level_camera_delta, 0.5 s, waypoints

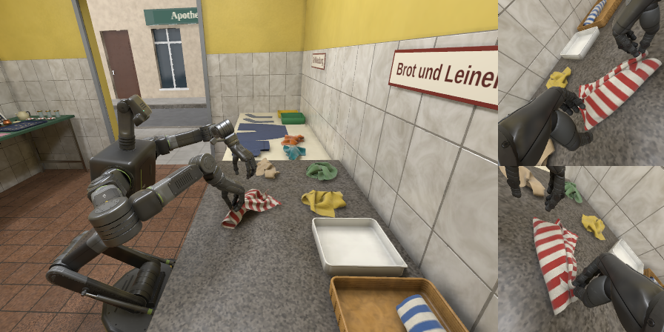R -73 521 794, -1 100 0, 94 1 34, 0, tips 15 35 124, 22 47 125, 6 48 126, -12 47 122, -28 49 109. L -41 492 1009, -1 100 0, -84 0 54, 49, tips 14 -14 124, 23 -78 127, 4 -77 126, -13 -79 122, -29 -79 110. Base. Camera 604, -1 41 91, 100 3 0

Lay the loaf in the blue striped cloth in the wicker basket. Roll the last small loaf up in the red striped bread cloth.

R500500500t505534483i496481490m499489494r500500500l500500500 L596512455500501500509t501503500i499495499m500494499r500495499l501493499 B500500500
